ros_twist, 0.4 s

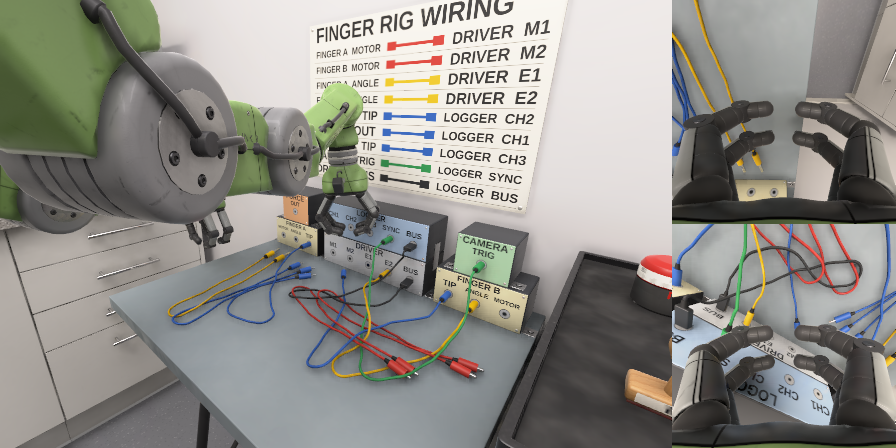R 620 8 121, 6 -9 -99, -52 85 -11, 20, tips 19 -18 131, 18 18 130, -18 18 131, -18 -19 131. L 465 311 60, 0 0 -100, 1 100 0, 21, tips 18 18 131, 18 -19 130, -18 -18 131, -18 18 131. Base. Camera 86 -402 370, 73 61 -32, 65 -76 1

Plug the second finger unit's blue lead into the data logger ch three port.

right_twist: {linear: {x: -0.003, y: 0.024, z: -0.179}, angular: {x: -0.05, y: -0.02, z: 0.21}}
right_gripper: {position: 0.020}
right_thumb: {thumb_x: 0.000, thumb_y: 0.000, thumb_z: 0.000}
right_index: {index_x: 0.000, index_y: 0.000, index_z: 0.000}
right_middle: {middle_x: 0.000, middle_y: 0.000, middle_z: 0.000}
right_ring: {ring_x: 0.000, ring_y: 0.000, ring_z: 0.000}
left_twist: {linear: {x: 0.000, y: 0.000, z: 0.000}, angular: {x: 0.00, y: 0.00, z: 0.00}}
left_gripper: {position: 0.021}
left_thumb: {thumb_x: 0.000, thumb_y: 0.000, thumb_z: 0.000}
left_index: {index_x: 0.000, index_y: 0.000, index_z: 0.000}
left_middle: {middle_x: 0.000, middle_y: 0.000, middle_z: 0.000}
left_ring: {ring_x: 0.000, ring_y: 0.000, ring_z: 0.000}
cmd_vel: {linear: {x: 0.000, y: 0.000}, angular: {z: 0.000}}
